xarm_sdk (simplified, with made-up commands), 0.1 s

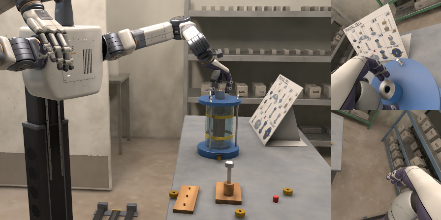R 497 -379 450, 0 0 -100, 100 0 0, 96, tips 15 -12 123, 21 106 124, 4 106 125, -13 107 122, -28 104 102. L 504 415 266, -2 3 -100, -29 -96 -2, 56, tips 15 -12 124, 23 -82 125, 7 -82 126, -10 -40 66, -21 -39 59. Base. Camera 1386 -1022 577, -61 76 -23, 78 63 0
right.set_servo_cartesian([496.7, -379.3, 449.8, -180.0, 0.0, 90.0])
right.set_gripper_position(850)
right.move_thumb(15.0, -12.0, 123.1)
right.move_index(21.1, 105.6, 124.2)
right.move_middle(4.0, 106.3, 125.3)
right.move_ring(-12.5, 106.7, 121.6)
right.move_little(-28.1, 104.4, 102.2)
left.set_servo_cartesian([503.9, 415.3, 266.1, -178.7, 1.3, -16.9])
left.set_gripper_position(492)
left.move_thumb(14.9, -11.6, 124.3)
left.move_index(23.4, -82.1, 125.1)
left.move_middle(6.8, -82.2, 125.5)
left.move_ring(-10.3, -40.3, 65.8)
left.move_little(-21.2, -39.1, 59.5)
base.move(0.0, 0.0, 0.0)

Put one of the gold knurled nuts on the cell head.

right.set_servo_cartesian([496.2, -379.6, 450.0, -180.0, 0.0, 90.0])
right.move_thumb(14.9, -12.0, 123.1)
left.set_servo_cartesian([510.1, 390.5, 296.6, -178.7, 1.1, -23.2])
left.set_gripper_position(403)
left.move_thumb(14.9, -16.5, 124.3)
left.move_index(23.4, -77.2, 125.1)
left.move_middle(5.8, -77.3, 125.5)
left.move_ring(-10.4, -40.2, 65.3)
left.move_little(-21.1, -38.8, 59.5)
base.move(0.0, 0.1, 0.0)
